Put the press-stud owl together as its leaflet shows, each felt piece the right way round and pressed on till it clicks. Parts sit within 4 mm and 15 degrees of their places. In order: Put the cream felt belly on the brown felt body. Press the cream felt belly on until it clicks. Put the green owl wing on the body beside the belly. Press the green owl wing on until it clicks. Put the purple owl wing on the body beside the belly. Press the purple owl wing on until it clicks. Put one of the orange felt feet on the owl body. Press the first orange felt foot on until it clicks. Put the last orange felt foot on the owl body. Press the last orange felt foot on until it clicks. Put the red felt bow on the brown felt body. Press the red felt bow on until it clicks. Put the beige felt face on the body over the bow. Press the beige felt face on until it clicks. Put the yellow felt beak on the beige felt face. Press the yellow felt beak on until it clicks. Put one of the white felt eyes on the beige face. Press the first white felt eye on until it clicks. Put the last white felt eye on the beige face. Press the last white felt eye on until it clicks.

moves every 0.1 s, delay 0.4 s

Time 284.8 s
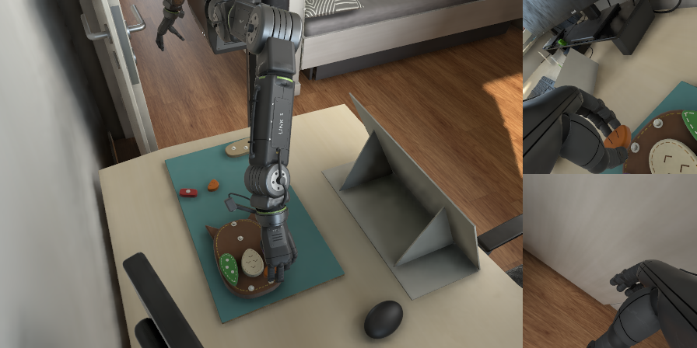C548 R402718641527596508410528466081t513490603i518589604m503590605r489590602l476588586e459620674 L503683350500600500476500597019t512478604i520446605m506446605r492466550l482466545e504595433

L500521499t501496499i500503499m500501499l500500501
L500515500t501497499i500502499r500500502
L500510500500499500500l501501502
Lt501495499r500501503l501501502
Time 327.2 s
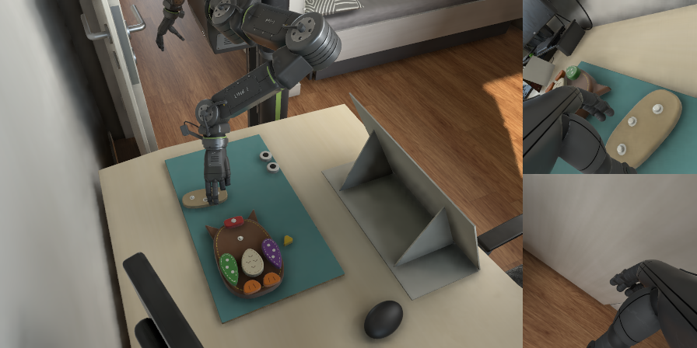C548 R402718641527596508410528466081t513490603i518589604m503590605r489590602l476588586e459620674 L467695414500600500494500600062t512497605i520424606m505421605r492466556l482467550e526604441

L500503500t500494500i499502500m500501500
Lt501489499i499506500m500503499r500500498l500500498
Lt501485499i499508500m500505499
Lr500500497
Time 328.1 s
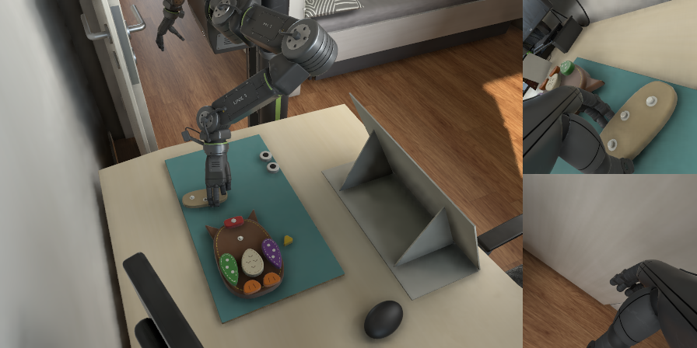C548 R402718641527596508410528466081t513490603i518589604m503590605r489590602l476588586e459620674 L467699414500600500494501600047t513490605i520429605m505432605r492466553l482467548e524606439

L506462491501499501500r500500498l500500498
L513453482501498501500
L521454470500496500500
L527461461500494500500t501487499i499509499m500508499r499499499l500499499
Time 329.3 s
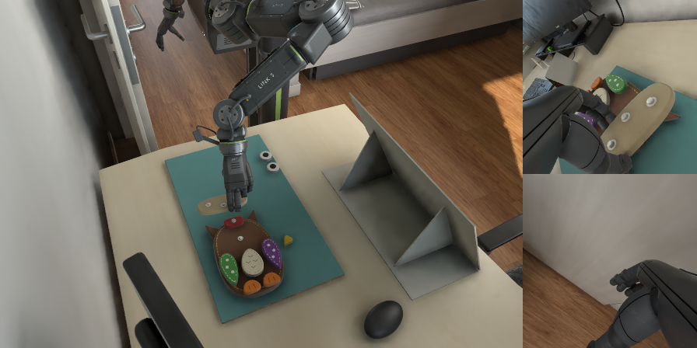C548 R402718641527596508410528466081t513490603i518589604m503590605r489590602l476588586e459620674 L483679392500600501483499599038t512486605i520434605m506437605r491465548l482465543e532595451

Lr500501503l501501503
hold
Lt501498500m500500499r500501502l501501502
Lt501497500
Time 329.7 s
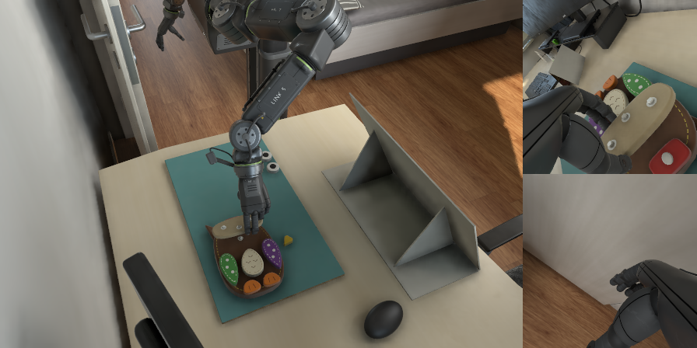C548 R402718641527596508410528466081t513490603i518589604m503590605r489590602l476588586e459620674 L491682380499600501479499598040t512487605i520433606m505436606r492465549l482466544e531597449

L500502500t501495499i500503499m500502499
L500510500t500491499i499505500m500504500r500499499l500499499
L500518500500499499500t501488498i499506499m500505499r500500498l500500498
L500522500m500505499l500500498
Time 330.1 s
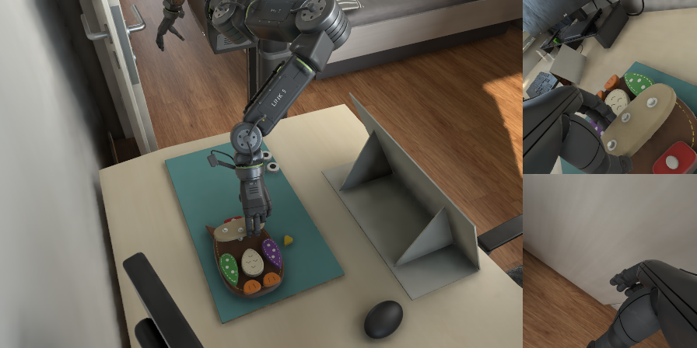C548 R402718641527596508410528466081t513490603i518589604m503590605r489590602l476588586e459620674 L491683380499600500478500598041t512488605i520433606m505436605r492466552l482467547e531597448

L500521500i500506499r500500498l500500498
L500515500t500491499i500505499m500504499r500500498
L500510501
Lt500489499i499506500r500499498l500499499
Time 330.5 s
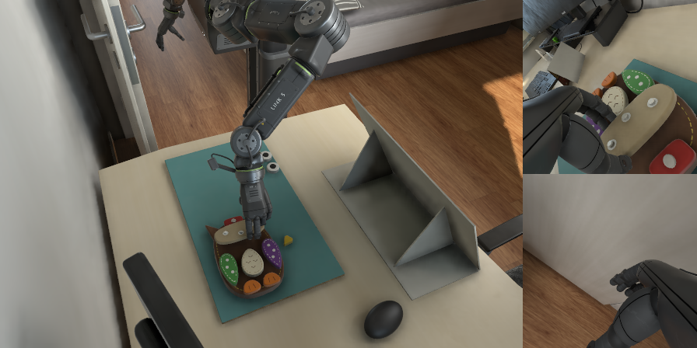C548 R402718641527596508410528466081t513490603i518589604m503590605r489590602l476588586e459620674 L492686380500600500478500597040t512487604i520433605m505436605r492466551l482467546e530598447

Lt501485498i499508500m500506499
Lt502484498m500508499l500499499
Lm500508498r500499499l500499499
Li499510499
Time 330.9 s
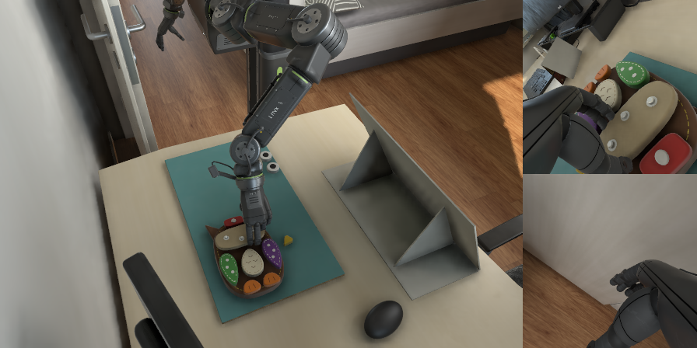C548 R402718641527596508410528466081t513490603i518589604m503590605r489590602l476588586e459620674 L492691380500600500477500597043t512489604i520432605m505435605r492466549l482467544e529601445

hold
Lt501487498i500508499m500507498
L499500500t500495500i500503500m500503500
Lt500499500i500500501m500500501
Lt500499500i500499500m500499500
Lt500499500i500499500m500499500
Lt500501500i500499500m500499500
Lt500504500i500496500m500494500r500501501l500500501
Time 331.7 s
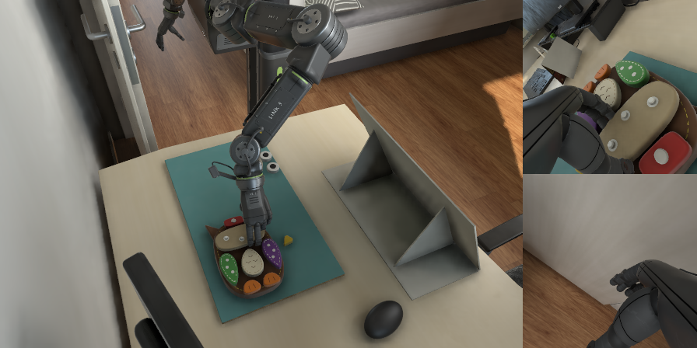C548 R402718641527596508410528466081t513490603i518589604m503590605r489590602l476588586e459620674 L492691380500600500477500597050t512493605i520429606m505432606r492464547l482465543e529601445

L500500500t501508500i500491500m500489499r500500503l500502502
L500499500t501506500i500493499r500501503l501503503
L501494500i500497499m500496499r500502504l500501503
L501488499t500500499r500501505l500500503
L500483499t500499500i500497499l500500502
L499482500
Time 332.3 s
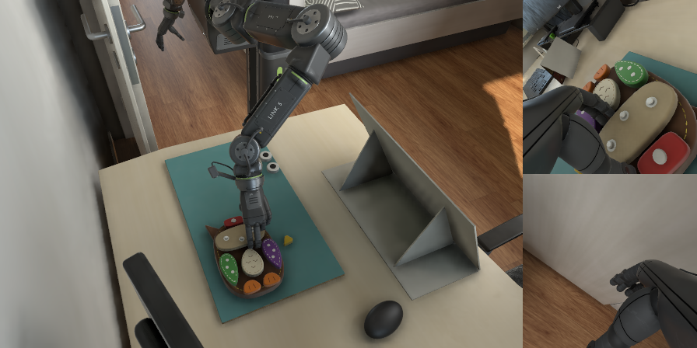C548 R402718641527596508410528466081t513490603i518589604m503590605r489590602l476588586e459620674 L491692380500600500477500597060t512497605i520423606m505425606r492465548l482465544e529601445

L500487501i500501500r500500502l500500501
L500492501l500500501
Ll500500501
Ll501500502
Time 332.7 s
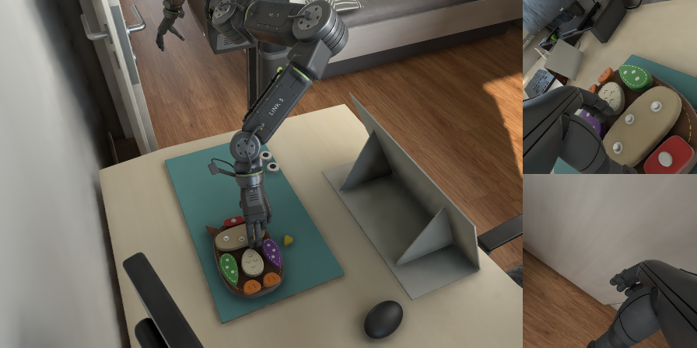C548 R402718641527596508410528466081t513490603i518589604m503590605r489590602l476588586e459620674 L492688380500600500477500597066t513500604i520420605m505421605r492466554l482467548e529600446

hold
hold
L498500500t500495500i500507500m501506500
L497499499t500489500i500512500m501512500
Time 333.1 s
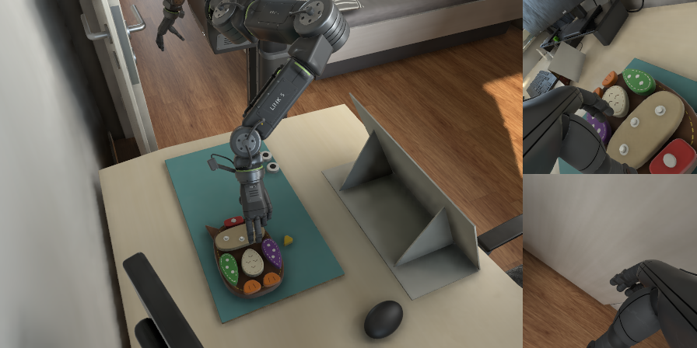C548 R402718641527596508410528466081t513490603i518589604m503590605r489590602l476588586e459620674 L492686380500600500477500597065t513499605i520421605m505421605r492466556l482467549e530598447

L496499499t500489500i500513500m500512500
L495499499t500489500i500513500m500512500
L495500499t500490500i500512500m500512500
L495500499t500490500i500512500m500512500
L495500499t500490500i500511500m500512500
L495500499t500489500i500505500m500505500
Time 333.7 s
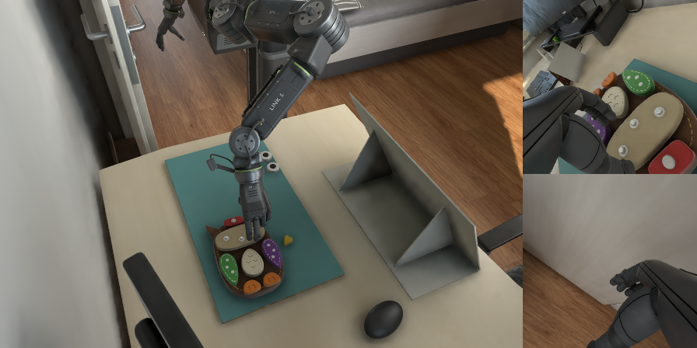C548 R402718641527596508410528466081t513490603i518589604m503590605r489590602l476588586e459620674 L491685380500600500477500597046t513491605i520432605m506431605r492466556l482467550e530598447

L496500499t500496500i500504500m500505500
L496501499t500495500
L496501499t500497499i499502500
L495501499t501491498i499505499m500503499r500500498l500500499
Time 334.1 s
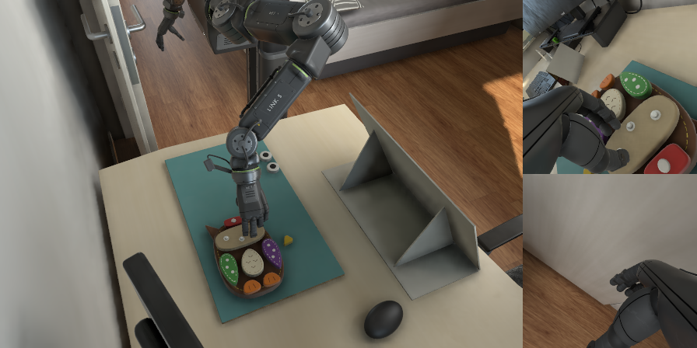C548 R402718641527596508410528466081t513490603i518589604m503590605r489590602l476588586e459620674 L490685379500600500477500597024t513481605i520445605m505444605r492466556l482467550e529599446

L495501499t500498500i500501500m500501500r499500500l499500500
L495502500i500499500l499500500
L495502500499500500500r500500501l500500501
L496503499l501500500
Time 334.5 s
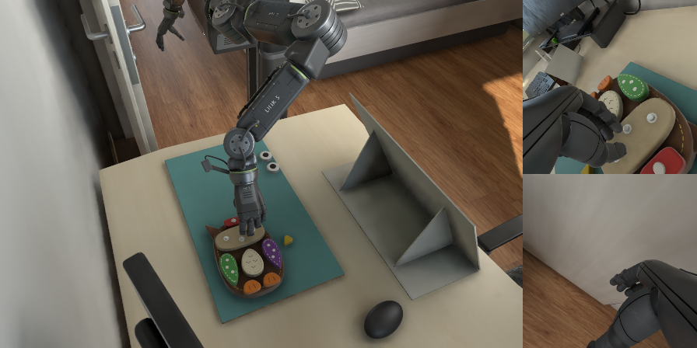C548 R402718641527596508410528466081t513490603i518589604m503590605r489590602l476588586e459620674 L488686379500600500477500597009t513472605i520451605m505450605r492466556l482467550e528600445

L496503499
L496504499
L497508500
L498513500
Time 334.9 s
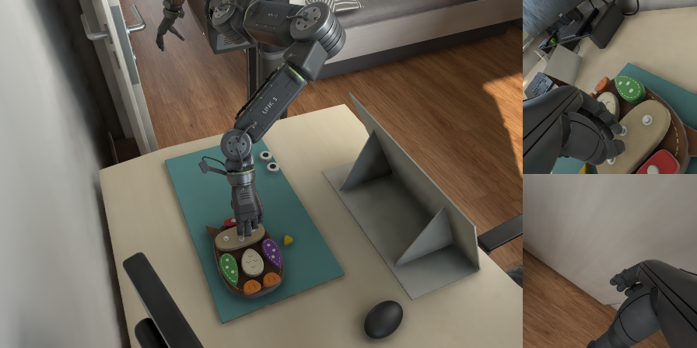C548 R402718641527596508410528466081t513490603i518589604m503590605r489590602l476588586e459620674 L487686379500600500477500597006t513470605i520452605m505451605r491466556l481467550e528600444

L499516500
L499515500
L499515500t500501500m500498501
hold
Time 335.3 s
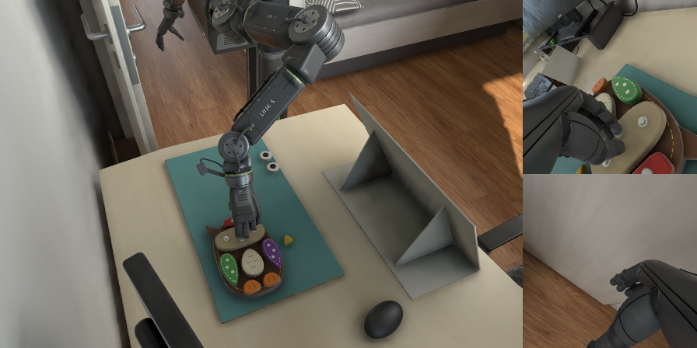C548 R402718641527596508410528466081t513490603i518589604m503590605r489590602l476588586e459620674 L486688378500600499477501597007t513470605i520451605m505451605r492466556l482467550e527601443

Lt500503500
Lt501503501
Lt501503502m500498501
Lt501503501m500499500
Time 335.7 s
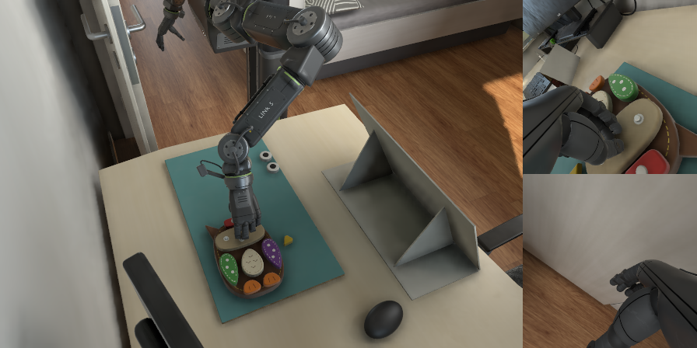C548 R402718642527596508410528466081t513490603i518589604m503590605r489590602l476588586e459620674 L485689379500600499477501597005t512468604i520451605m505452605r492466556l482467550e526603442

L499511498t501501500m501500500r500500499
L499499498t501506501i501496501m500495501
L501487499501499499500t501515501i501486501m500485501
L511481499501496500500t500521501i500480501m500480501
L522478500500493500500t500519500i500481500m500478501
L531484502500490500500t500511500i500490499
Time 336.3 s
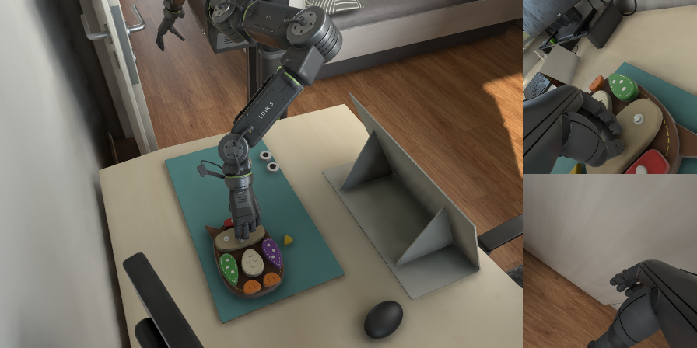C548 R402718642527596508410528466081t513490603i518589604m503590605r489590602l476588586e459621674 L485690378500600498477501597005t512469603i520451605m505452605r492466556l482467550e526603442

L536490503500489500500i500497499m500496500r500500501
L539496502500488500500e512495513
L540500502500488500500e511496512
L540501502500488500500
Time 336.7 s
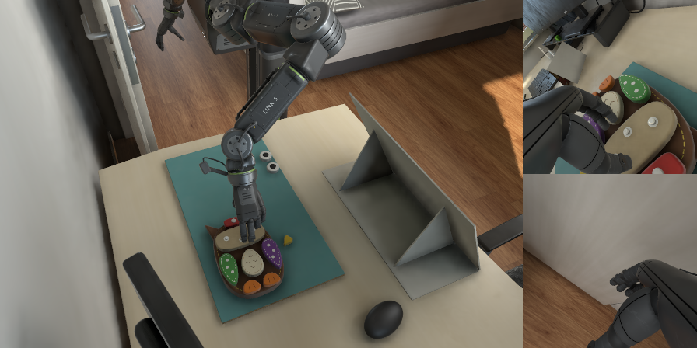C548 R402718641527596508410528466081t513490603i518589604m503590605r489590602l476588586e459620674 L489685378500600500473500596045t513489604i520431606m505432605r492466555l482467550e528600445

L539502502500488500500
L535503502500490499500
L529504501500492499500
L519503501
